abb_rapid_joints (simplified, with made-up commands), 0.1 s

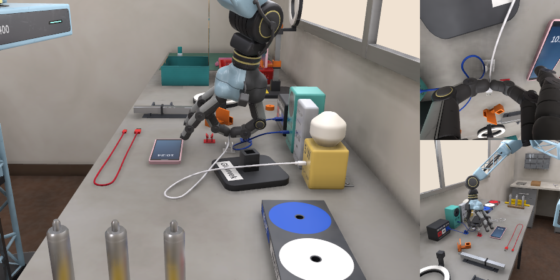R joints 38 68 54 110 -57 49 -140, 618 79 31, -19 18 -96, -98 -13 17, 0, tips 0 -13 158, 30 100 174, 0 9 160, -30 99 173. Torso joints 577. Camera 721 -830 351, -15 93 -34, 99 16 1
MoveAbsJ [37.8,67.6,54.3,109.7,-56.9,48.9,-139.7], v10, fine, tool0;
g_MoveTo 0.0;
Set_thumb [0.0,-12.6,157.6];
Set_index [30.3,100.1,173.5];
Set_middle [0.0,9.2,160.2];
Set_ring [-30.3,99.4,173.4];
Set_torso [577.1];

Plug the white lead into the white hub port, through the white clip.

MoveAbsJ [38.4,70.4,55.6,107.7,-56.2,52.5,-148.4], v150, fine, tool0;
Set_thumb [0.0,-9.8,156.0];
Set_index [30.3,100.9,172.9];
Set_middle [0.0,5.6,158.4];
Set_ring [-30.3,100.4,173.2];
